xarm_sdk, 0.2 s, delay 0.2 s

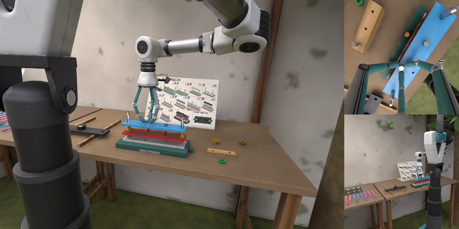R 362 -181 113, 0 0 -100, -98 22 0, 21, tips 0 -17 199, 15 9 200, -15 8 200. Base. Camera -338 -275 351, 96 -1 -29, 0 -100 4
arm.set_servo_cartesian([361.6, -180.7, 112.7, -179.9, 0.0, -102.7])
arm.set_gripper_position(102)
arm.move_thumb(0.0, -16.9, 199.2)
arm.move_index(14.7, 8.5, 199.6)
arm.move_middle(-14.6, 8.0, 199.7)
base.move(0.0, 0.0, 0.0)

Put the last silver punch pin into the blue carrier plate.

arm.set_servo_cartesian([375.5, -181.8, 130.9, -180.0, 0.1, -104.7])
arm.set_gripper_position(113)
arm.move_thumb(0.0, -17.9, 199.2)
arm.move_index(15.7, 9.5, 199.6)
arm.move_middle(-15.6, 9.0, 199.7)
